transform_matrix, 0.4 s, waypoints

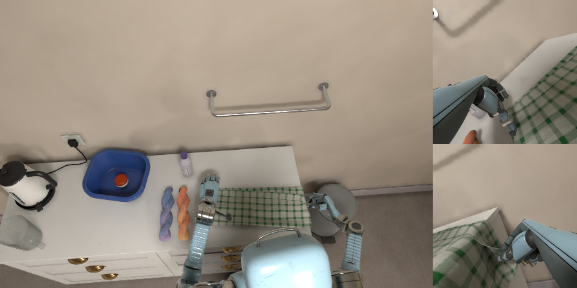R 480 -301 744, 9 85 -52, 99 -11 0, 0, tips 17 75 126, 19 89 126, 7 69 68, -9 64 58, -22 63 51. L 511 151 876, 2 0 -100, -99 16 -2, 74, tips 16 -44 128, 25 -134 127, 7 -134 127, -11 -135 123, -28 -138 107. Camera -44 156 2232, 52 -2 -86, -7 -100 -2
right matrix: 0.061 0.994 0.091 0.480 0.518 -0.109 0.848 -0.301 0.853 -0.004 -0.522 0.744; gripper: 0.000; thumb: 0.017 0.075 0.126; index: 0.019 0.089 0.126; middle: 0.007 0.069 0.068; ring: -0.009 0.064 0.058; little: -0.022 0.063 0.051
left matrix: -0.164 -0.986 0.021 0.511 -0.986 0.164 -0.003 0.151 0.000 -0.021 -1.000 0.876; gripper: 0.074; thumb: 0.016 -0.044 0.128; index: 0.025 -0.134 0.127; middle: 0.007 -0.134 0.127; ring: -0.011 -0.135 0.123; little: -0.028 -0.138 0.107

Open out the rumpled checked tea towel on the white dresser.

right matrix: 0.029 0.999 -0.023 0.508 0.720 -0.004 0.694 -0.325 0.694 -0.037 -0.719 0.771; thumb: 0.017 0.091 0.120; index: 0.022 0.071 0.120; middle: 0.007 0.069 0.066; ring: -0.010 0.064 0.058; little: -0.021 0.063 0.051
left matrix: -0.164 -0.986 0.021 0.511 -0.987 0.164 -0.003 0.151 0.000 -0.021 -1.000 0.876; thumb: 0.016 -0.043 0.128
